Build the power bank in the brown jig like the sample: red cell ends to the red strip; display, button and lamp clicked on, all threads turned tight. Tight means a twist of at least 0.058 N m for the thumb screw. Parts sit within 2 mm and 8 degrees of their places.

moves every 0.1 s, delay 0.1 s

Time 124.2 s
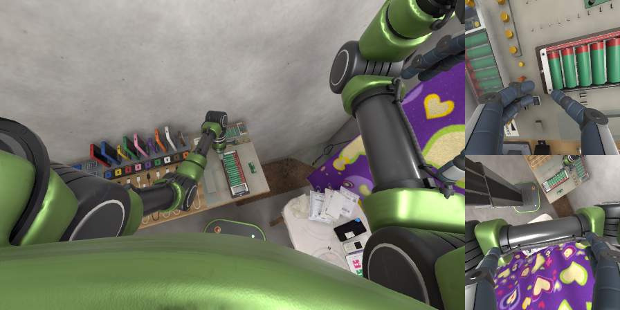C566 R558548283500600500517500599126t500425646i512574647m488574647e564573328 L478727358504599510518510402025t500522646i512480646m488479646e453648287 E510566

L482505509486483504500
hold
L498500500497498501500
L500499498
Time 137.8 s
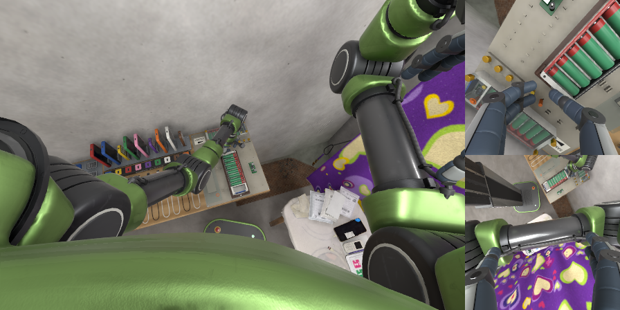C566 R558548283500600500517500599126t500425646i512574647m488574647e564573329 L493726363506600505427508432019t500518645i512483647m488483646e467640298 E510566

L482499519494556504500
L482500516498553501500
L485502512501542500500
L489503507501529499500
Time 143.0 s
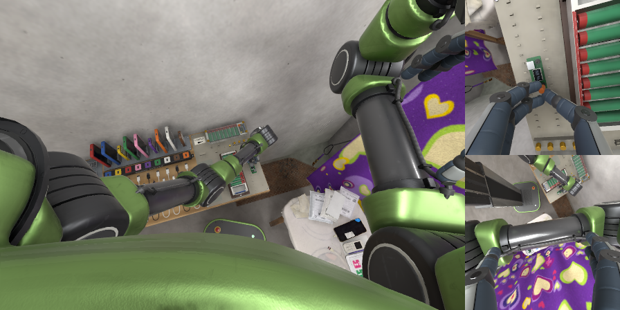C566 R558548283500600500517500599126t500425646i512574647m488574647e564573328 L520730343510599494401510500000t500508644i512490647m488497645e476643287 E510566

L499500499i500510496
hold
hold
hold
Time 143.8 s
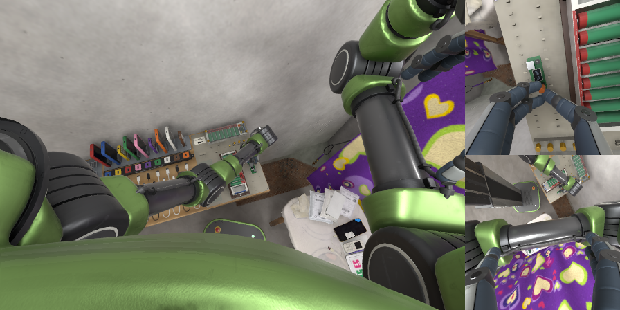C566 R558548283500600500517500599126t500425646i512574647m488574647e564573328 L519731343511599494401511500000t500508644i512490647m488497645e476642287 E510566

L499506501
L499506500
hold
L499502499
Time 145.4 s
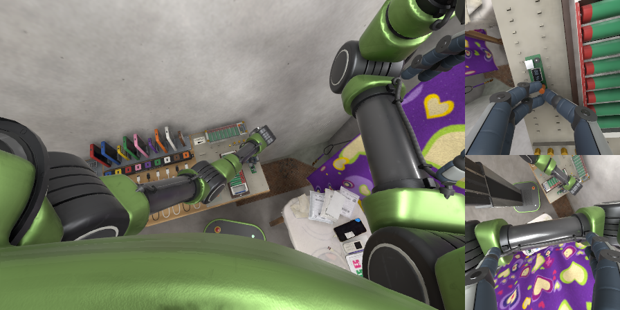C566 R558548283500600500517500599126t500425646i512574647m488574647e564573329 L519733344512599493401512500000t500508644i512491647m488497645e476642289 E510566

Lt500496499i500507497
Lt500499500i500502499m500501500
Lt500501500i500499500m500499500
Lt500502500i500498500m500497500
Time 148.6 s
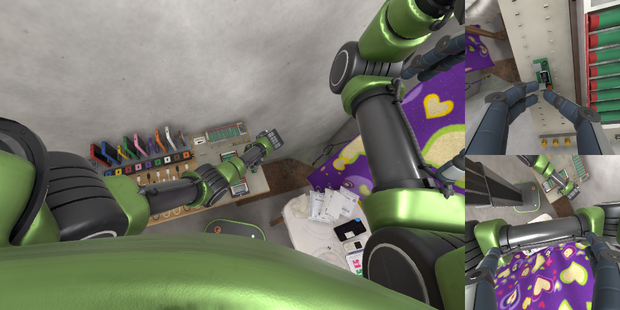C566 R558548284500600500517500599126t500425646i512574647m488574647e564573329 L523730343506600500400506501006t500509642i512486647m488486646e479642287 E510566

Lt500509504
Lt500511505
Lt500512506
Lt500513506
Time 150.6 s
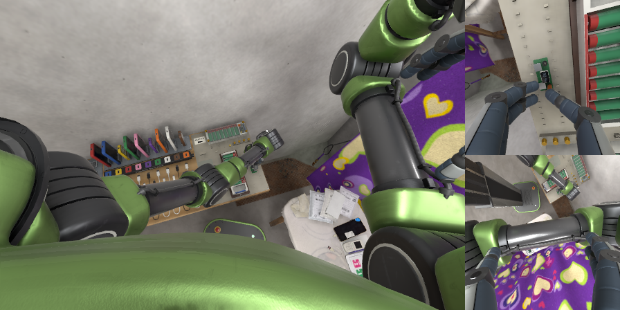C566 R558548284500600500517500599126t500425646i512574647m488574647e564573329 L523729343506600500400506501012t500515646i512486647m488486646e479642287 E510566

L499479499500500498500
L502469501502500497500t500508501
L502462502505498494500t500490497
L499467502508492492500t500484495
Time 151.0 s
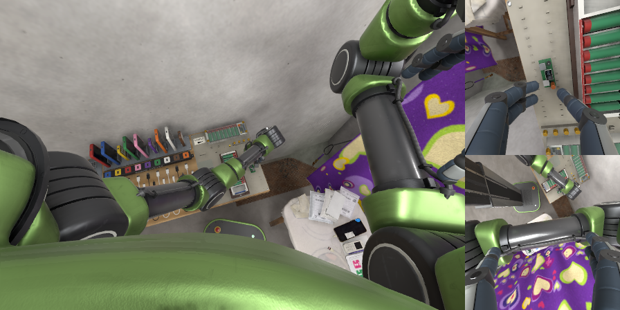C566 R558548283500600500517500599126t500425646i512574647m488574647e564573328 L523720342509600502400509500026t500529650i512486647m488486646e475644282 E510566

L494475505510483489500
L488488509509469486500t500492497
L482499513505456484500
L479506515500448485500
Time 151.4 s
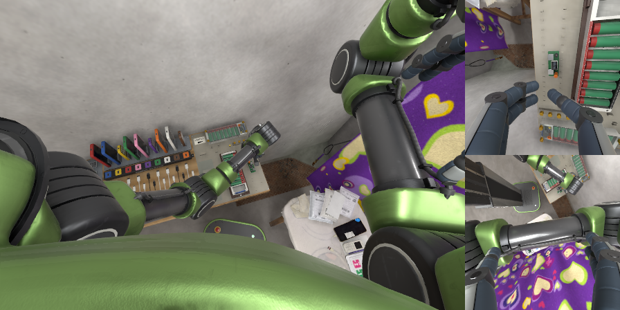C566 R558548284500600500517500599126t500425646i512574647m488574647e564573329 L521715346521596517407525472012t500515646i512486647m488486646e467648278 E510566

L477509516495445487500
L477510516491444490500
L478510516487444492500
L479509516484443495500
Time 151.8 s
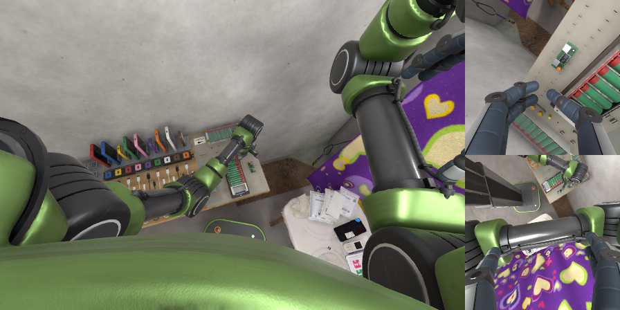C566 R558548283500600500517500599126t500425646i512574647m488574647e564573328 L514718351520595523448530420012t500515645i512486647m488486646e463648281 E510566

L478509516481443499500
L479509517480443502500
L478509518480443504500
L478509517483442504500
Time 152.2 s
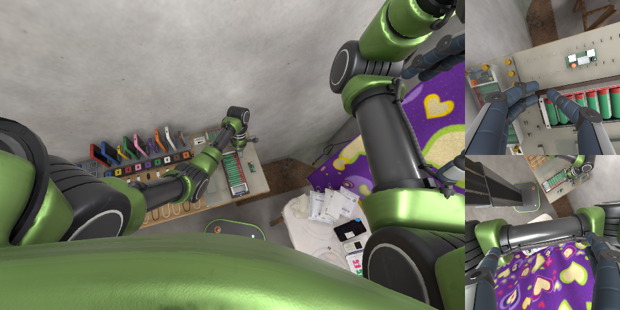C566 R558548283500600500517500599126t500425646i512574647m488574647e564573328 L506721357508599510510509401012t500515645i512486647m488486646e463644293 E510566

L478508517486442504500
L478509516491442503500
L478509515495442502500
L478510514499444501500
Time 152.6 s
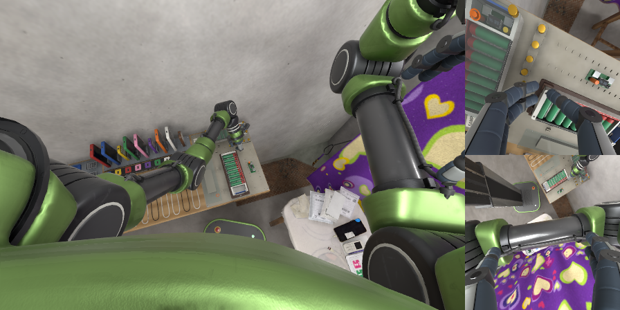C566 R558548283500600500517500599126t500425646i512574647m488574647e564573328 L499725363501600500571499429012t500515645i512486647m488486646e459642297 E510566

L480510512500449501500
L485509509501461501500
L491508506500475501500
L496505503500488500500
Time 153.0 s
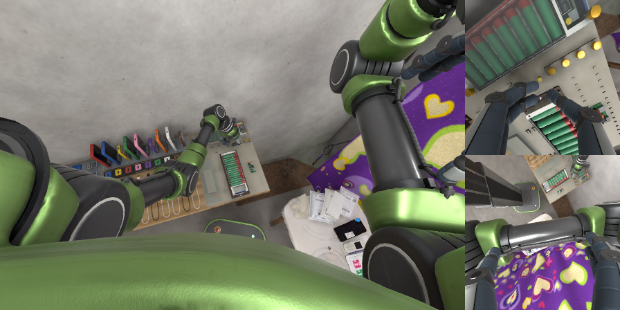C566 R558548283500600500517500599126t500425646i512574647m488574647e564573329 L494728367500600499596500472012t500515645i512486647m488486646e455645292 E510566

hold
L499500500501499500500
hold
hold
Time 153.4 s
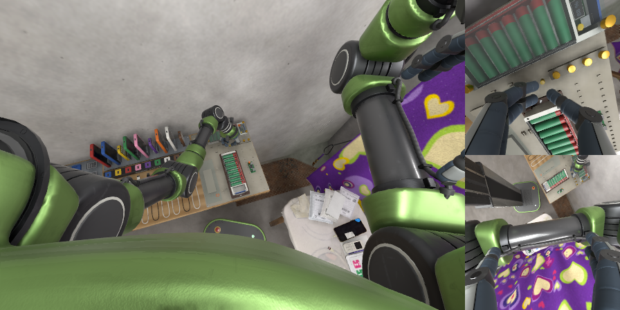C566 R558548283500600500517500599126t500425646i512574647m488574647e564573328 L493729367500600500597500476012t500515645i512486647m488486646e455646292 E510566

L500499498
L500499498500501500500
L500499499500507500500
L499499500500516500500
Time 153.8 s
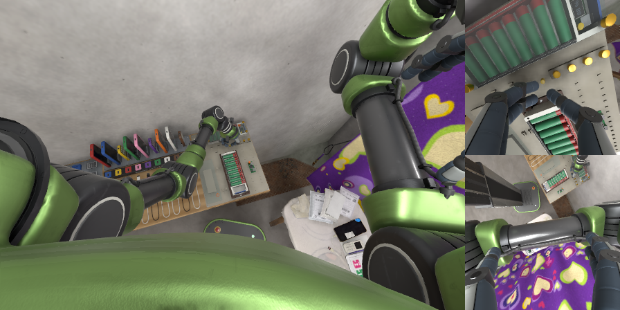C566 R558548283500600500517500599126t500425646i512574647m488574647e564573328 L493729367500600500597500474012t500515645i512486647m488486646e455645292 E510566

L499499501500530500500
L498499500500542500500
L499499500500542500500
L499499499500535499500
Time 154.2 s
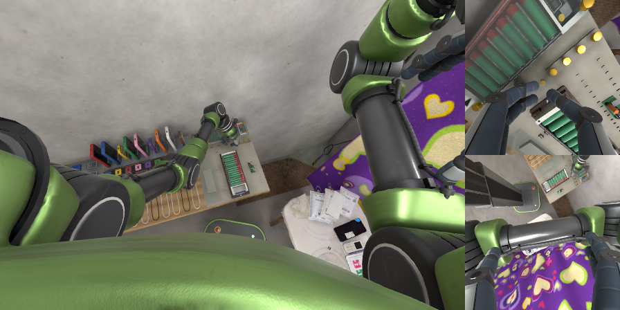C566 R558548283500600500517500599126t500425646i512574647m488574647e564573328 L493729368500600500575500434012t500515645i512486647m488486646e458641300 E510566

L499498499500521499500
L499498499500510500500
hold
hold
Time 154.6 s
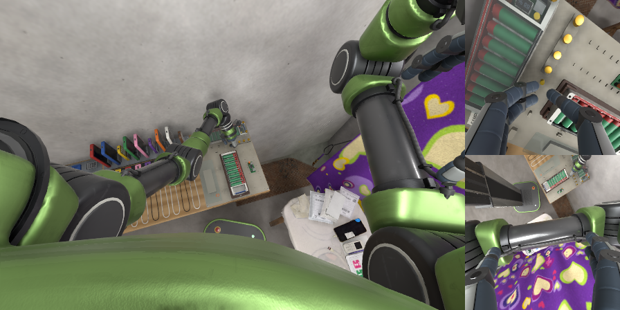C566 R558548283500600500517500599126t500425646i512574647m488574647e564573328 L493729368500600500566500424012t500515645i512486647m488486646e459639304 E510566

hold
hold
hold
hold
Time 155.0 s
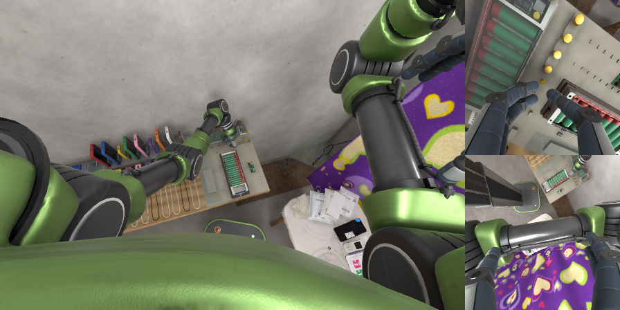C566 R558548283500600500517500599126t500425646i512574647m488574647e564573328 L493729368500600500566500425012t500515645i512486647m488486646e459638304 E510566

hold
L500499498
hold
hold
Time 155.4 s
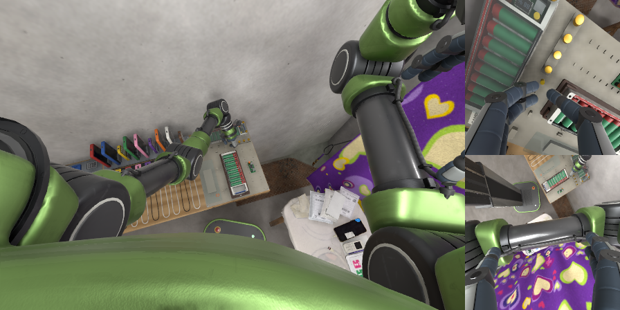C566 R558548283500600500517500599126t500425646i512574647m488574647e564573328 L493729368500600500566500425012t500515645i512486647m488486646e459638304 E510566

L500499499
hold
hold
hold
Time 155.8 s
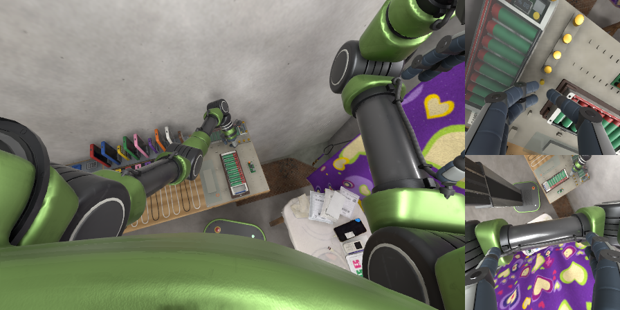C566 R558548283500600500517500599126t500425646i512574647m488574647e564573328 L493729368500600500566500425012t500515645i512486647m488486646e459638304 E510566

hold
hold
hold
L500505499
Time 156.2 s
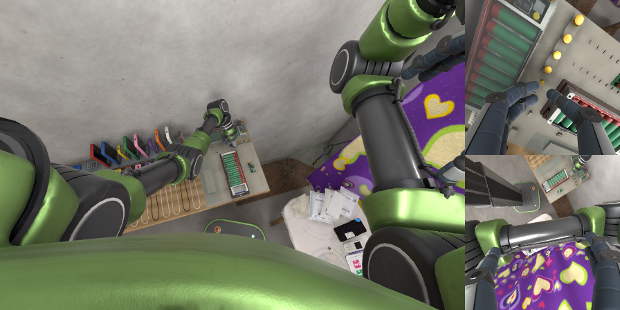C566 R558548283500600500517500599126t500425646i512574647m488574647e564573328 L493729368500600500566500425012t500515645i512486647m488486646e459638304 E510566

L499510499
L499516500
L499517500
L499515499
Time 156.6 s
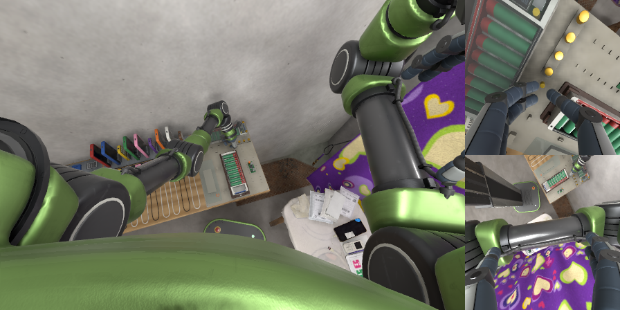C566 R558548283500600500517500599126t500425646i512574647m488574647e564573328 L493733368500600500566500425012t500515645i512486647m488486646e460635308 E510566

L499510499
hold
L500501498
L499500498500500500500
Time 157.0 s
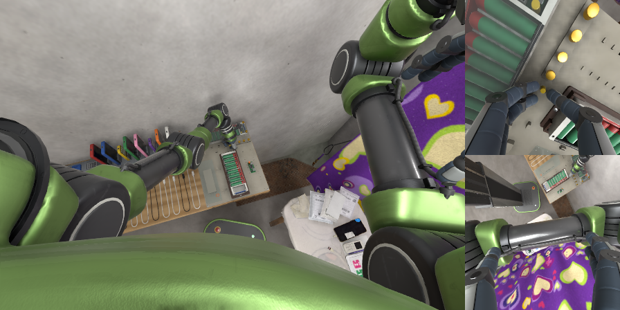C566 R558548283500600500517500599126t500425646i512574647m488574647e564573329 L493736368500600500566500425011t500514645i512487646m488486646e461633311 E510566

hold
hold
hold
Lt500498500i500503500m500503500
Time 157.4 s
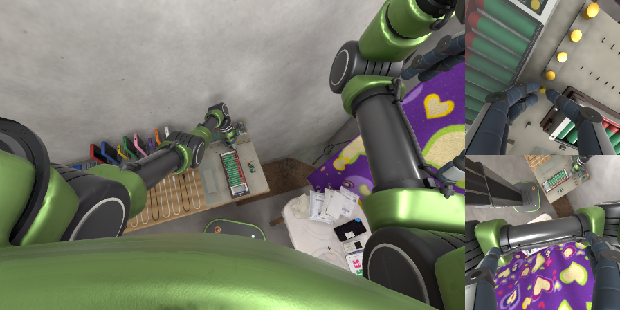C566 R558548283500600500517500599126t500425646i512574647m488574647e564573328 L493736368500600500566500425011t500514645i512487646m488486646e461633312 E510566

Lt500496500i500504500m500504500
Li500505500m500504500
L499500499t500495500i500505500m500505500
L499500499t500495500i500505500m500505500
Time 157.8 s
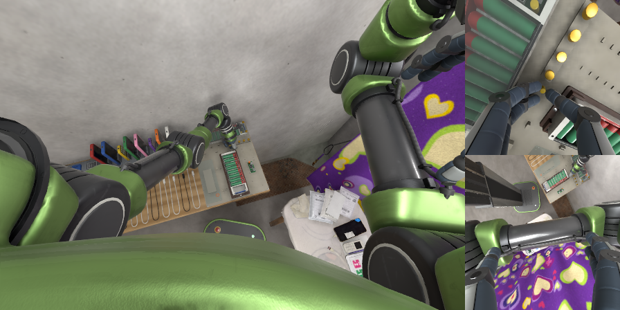C566 R558548283500600500517500599126t500425646i512574647m488574647e564573329 L493736368500600500566500425005t500513646i512491647m488491646e461633312 E510566

Lt500495500i500501500m500505500
Lt500498499i500502499m500501500
Lt500495498i500504498m500501499
Lt500494497i500505498m500502499
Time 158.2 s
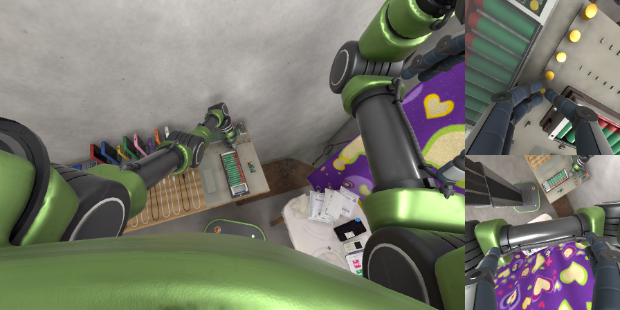C566 R558548283500600500517500599126t500425646i512574647m488574647e564573329 L493736368500600500566500425001t500511646i512492647m488494646e461632312 E510566

Li500506498m500502499
Lm500502499
hold
hold
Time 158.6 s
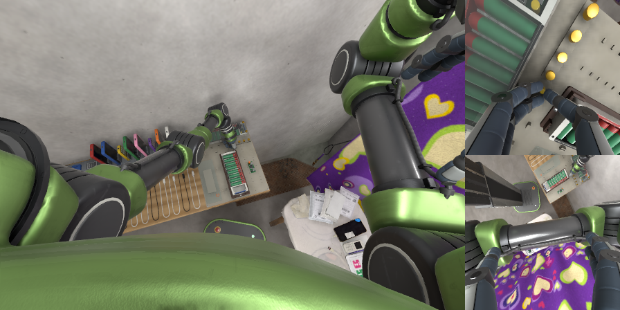C566 R558548283500600500517500599126t500425646i512574647m488574647e564573328 L493736368500600500566500425000t500510645i512493646m488496645e461633312 E510566

L499496498
L499490498
L500482498
L501476496500499500500t500498499i500505498m500499500
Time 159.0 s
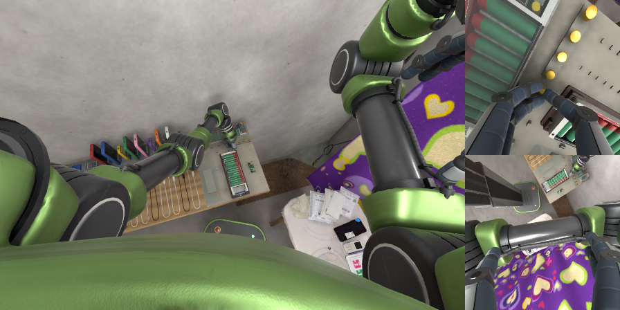C566 R558548283500600500517500599126t500425646i512574647m488574647e564573328 L493734368500600500566500425000t500509645i512492647m488496645e460635308 E510566

L510477486501490501500t500498500
L521482472501478502500
L535490455502465503500
L546495443503454504500t500497499
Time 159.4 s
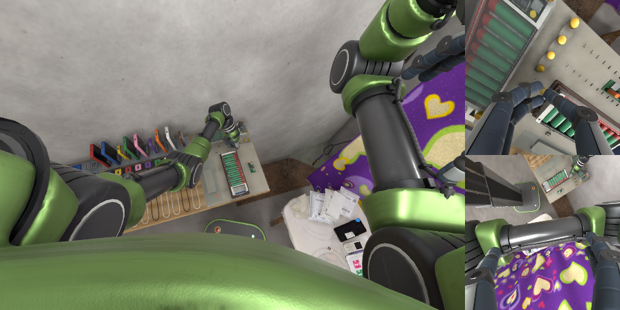C566 R558548283500600500517500599126t500425646i512574647m488574647e564573328 L499727361498600501580503440000t500510646i512492647m488496645e459645293 E510566

L552499436504448504500t500496498
L554500434505446503500i500506497m500501500
L550503438505449502500t500495498i500507497
L545506445506455502500t500496499
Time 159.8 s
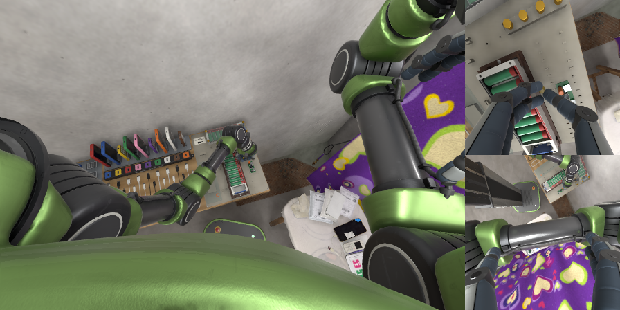C566 R558548283500600500517500599126t500425646i512574647m488574647e564573329 L516728341490599503599510496000t500509645i512492647m488496645e455652270 E510566

L532509461504468500500
L519511477503482499500
L507509490501492499500t500497499i500506498
Lt500498499i500505498m500499500
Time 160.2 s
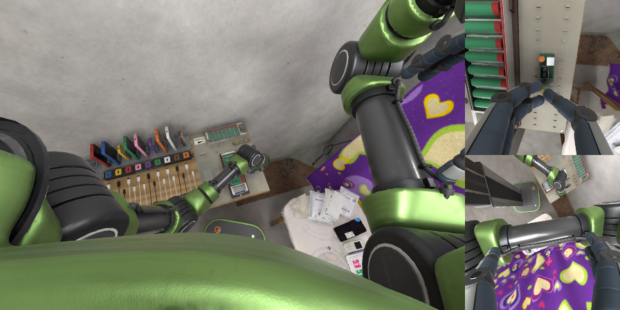C566 R558548284500600500517500599126t500425646i512574647m488574647e564573329 L524731331489599504596510525000t500509645i512492647m488496645e454653264 E510566

hold
hold
Lm500499501
L500499499
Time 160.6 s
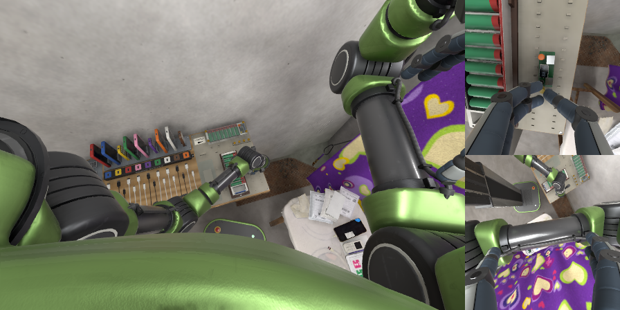C566 R558548284500600500517500599126t500425646i512574647m488574647e564573329 L524731330489599504596510526000t500510645i512492647m488495645e454653264 E510566

hold
hold
hold
hold
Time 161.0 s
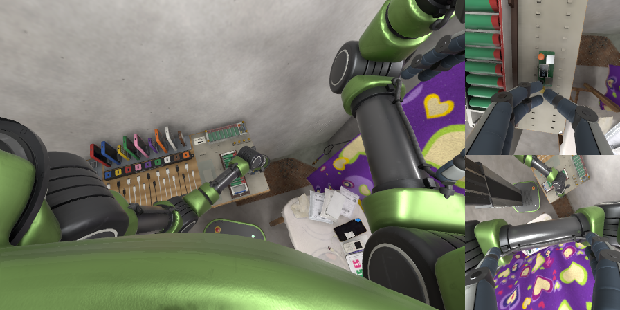C566 R558548284500600500517500599126t500425646i512574647m488574647e564573329 L524731330489599504596510526000t500510645i512492647m488495646e454653264 E510566

hold
hold
L498501500
L497503501500500499500
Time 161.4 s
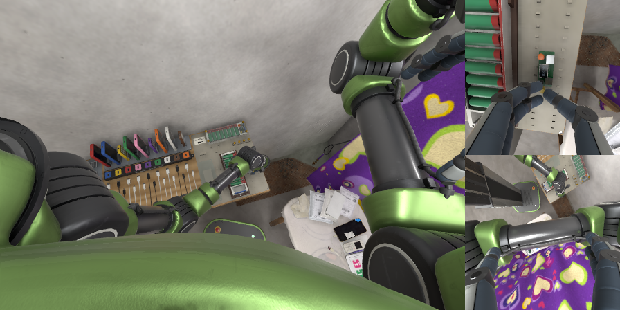C566 R558548284500600500517500599126t500425646i512574647m488574647e564573329 L524731330489599504596510526000t500510645i512492647m488495646e454653264 E510566

L496505501
L496506501501500499500
L497505500
L498504500
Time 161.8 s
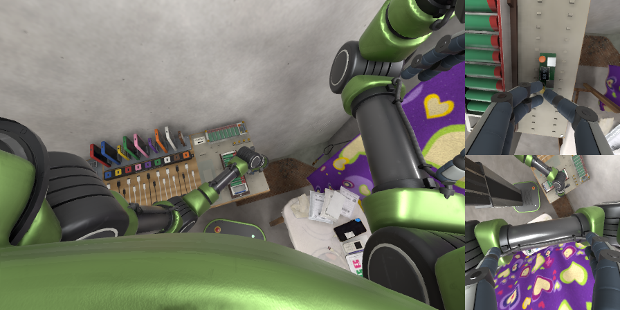C566 R558548284500600500517500599126t500425646i512574647m488574647e564573329 L523733331490599504596509526000t500510645i512492647m488495646e454653264 E510566

hold
hold
hold
hold
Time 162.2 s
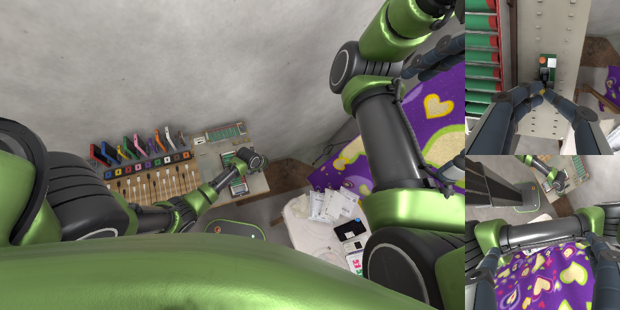C566 R558548284500600500517500599126t500425646i512574647m488574647e564573329 L523734331490599505596509526000t500510645i512492647m488495646e454653264 E510566

Lt500498500i500504499
Lt500499500i500501500
Lt500501500i500499500m500499500
Lt500502500i500498500m500497500
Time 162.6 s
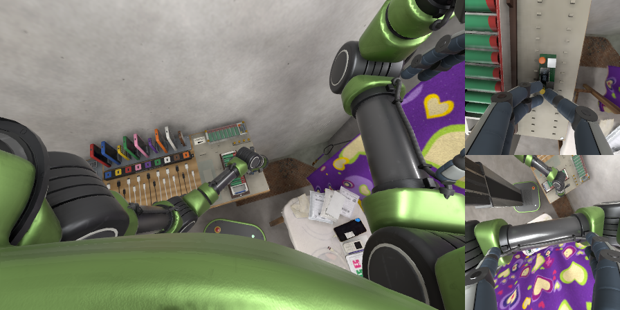C566 R558548284500600500517500599126t500425646i512574647m488574647e564573329 L523734331490599505596509526000t500510646i512491647m488495646e454653264 E510566

Lt500504500i500497500m500496500
Lt500505500i500495500m500494500
L499500499
Lt500504500
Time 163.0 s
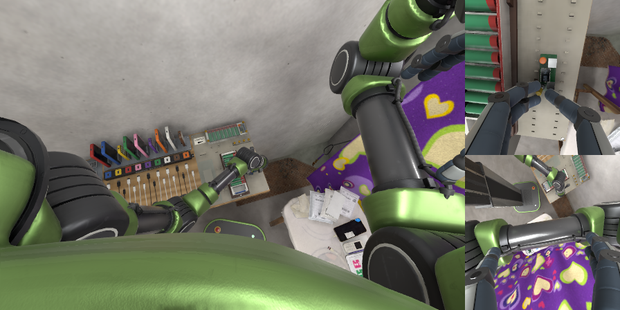C566 R558548284500600500517500599126t500425646i512574647m488574647e564573329 L523734331490599505596509526008t500513645i512487647m488489646e454653264 E510566

Lt500504501
L500496499500501500500
L500493500499506500500
L500491501498517499500m500499500
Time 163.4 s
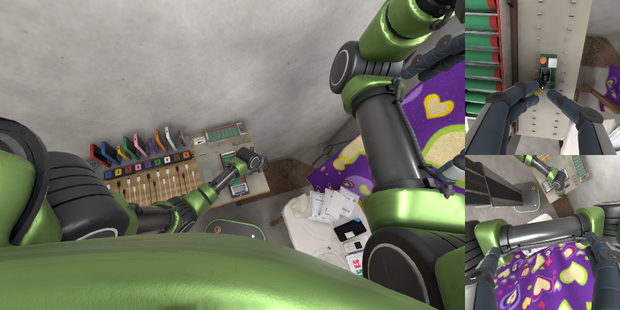C566 R558548284500600500517500599126t500425646i512574647m488574647e564573329 L523733331490599505597509524012t500517646i512486647m488488646e454653264 E510566

L499492502497529499500t500499500
L499494503497541499500t500498500
L499496503497549500500
L500497504497553500500
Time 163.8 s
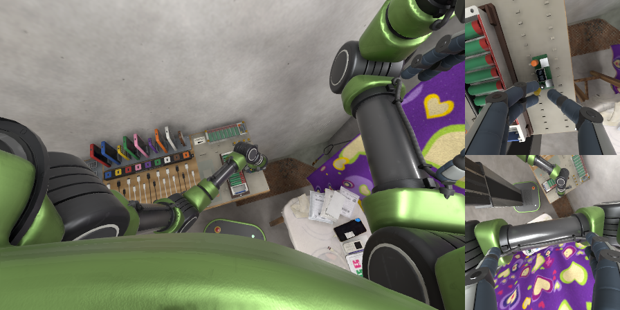C566 R558548284500600500517500599126t500425646i512574647m488574647e564573329 L523731332492600505596509475011t500515646i512486647m488487646e456652268 E510566

L500497504497554499500
L500497504497554499500
L499497504498554500500
L500497504499554500500
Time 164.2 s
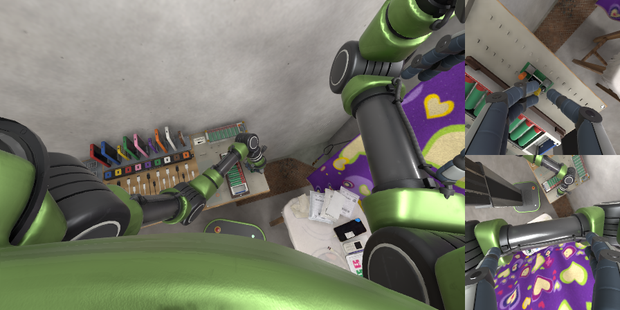C566 R558548284500600500517500599126t500425646i512574647m488574647e564573328 L523730334496600506568507427011t500515646i512486647m488487646e462650277 E510566

L499497504499554500500
L500497503499554501500
L500497503499552501500
L500497502500543501500
